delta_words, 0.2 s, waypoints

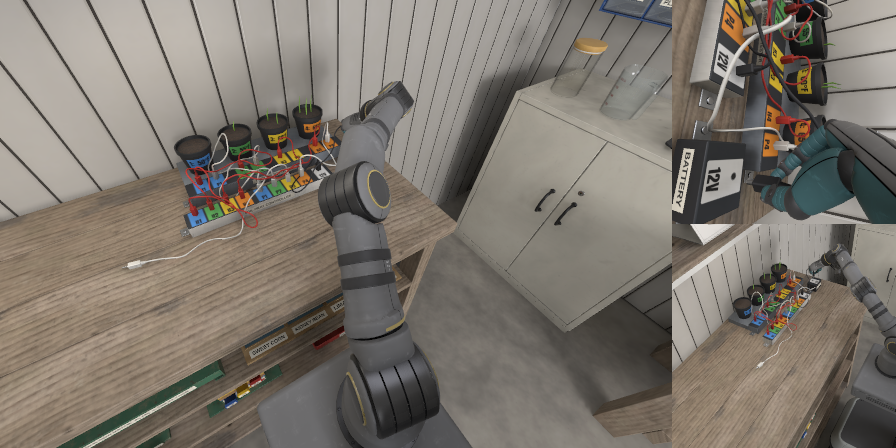R 56 470 737, 18 84 51, -94 0 33, 2, tips 13 28 104, 13 47 105, 5 38 53. Base. Head -30 49. Camera 570, 0 75 66, 100 0 0

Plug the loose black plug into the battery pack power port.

R left 1 down 12 away 2 tipaway 1 tipright 1 close 2t500512496i503487495m500500500 B500500500
